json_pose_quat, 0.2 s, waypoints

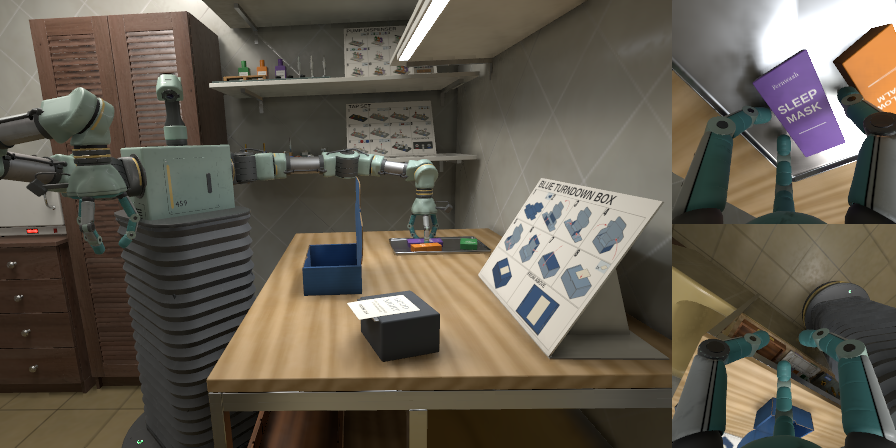R 404 -328 1050, 0 0 -100, -77 64 0, 40, tips 0 -28 146, 24 14 147, -24 14 147. L 483 670 874, 0 0 -100, 64 -77 0, 66, tips 0 73 147, 22 -13 147, -21 -12 146. Base. Camera 1234 -536 1218, -69 70 -20, 71 70 -4
{"right": {"position": [0.404, -0.328, 1.050], "rotation": [0.001, 0.424, -0.906, -0.002], "gripper": 0.040, "thumb": [0.000, -0.028, 0.146], "index": [0.024, 0.014, 0.147], "middle": [-0.024, 0.014, 0.147]}, "left": {"position": [0.483, 0.670, 0.874], "rotation": [0.000, -0.940, -0.340, 0.001], "gripper": 0.066, "thumb": [0.000, 0.073, 0.147], "index": [0.022, -0.013, 0.147], "middle": [-0.021, -0.012, 0.146]}, "base": [0.000, 0.000, 0.000]}

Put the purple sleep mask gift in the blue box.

{"right": {"index": [0.025, 0.014, 0.147], "middle": [-0.024, 0.014, 0.146]}, "left": {"gripper": 0.063, "thumb": [0.000, 0.067, 0.148], "index": [0.021, -0.013, 0.147], "middle": [-0.021, -0.013, 0.146]}}
